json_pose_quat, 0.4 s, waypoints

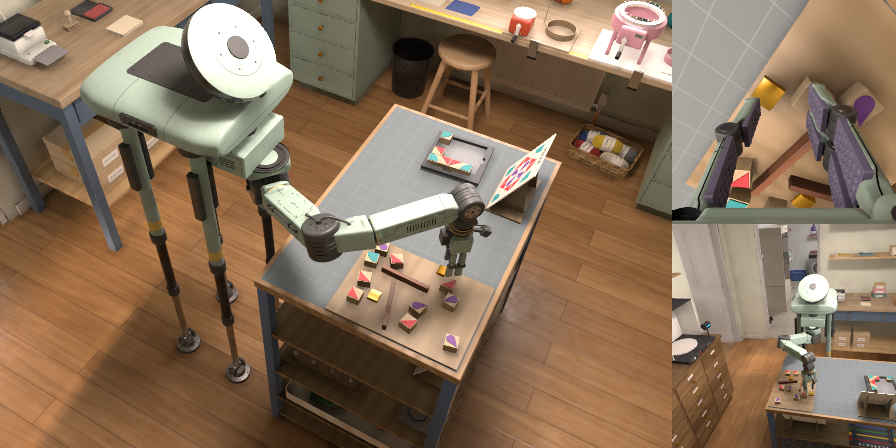R 790 34 79, -1 1 -100, 59 -80 -1, 44. Base. Camera 1000 -1073 1455, -30 59 -75, 88 48 2
{"arm": {"position": [0.790, 0.034, 0.079], "rotation": [0.006, -0.950, -0.313, 0.001], "gripper": 0.044}, "base": [0.000, 0.000, 0.000]}

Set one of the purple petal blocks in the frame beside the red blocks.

{"arm": {"position": [0.853, -0.099, 0.079], "rotation": [-0.001, -0.985, -0.171, 0.000]}}
